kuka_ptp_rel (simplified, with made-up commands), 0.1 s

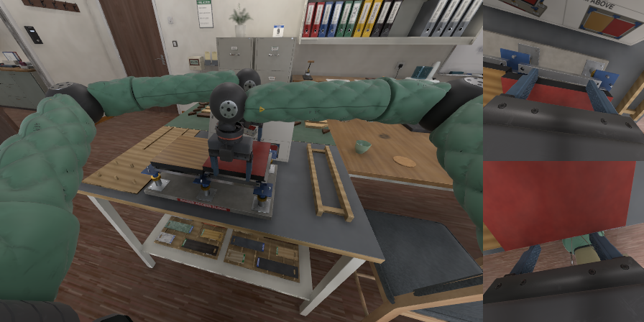R joints 102 17 -87 122 -76 89 -73, 500 126 129, -2 0 -100, -3 -100 0, 90. L joints 101 42 -91 111 98 -92 -112, 718 121 131, 2 0 -100, -3 -100 0, 89. Torso joints 519. Base. Camera 149 21 453, 78 17 -60, 21 -98 0

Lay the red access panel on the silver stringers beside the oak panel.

R: PTP_REL {A1 -0.27, A2 -0.06, A3 -0.25, A4 0.08, A5 -0.41, A6 -0.17, A7 0.11}
R: GRIP(89.7)
L: PTP_REL {A1 -0.30, A2 0.03, A3 -0.08, A4 0.16, A5 -0.31, A6 0.20, A7 0.11}
L: GRIP(89.6)
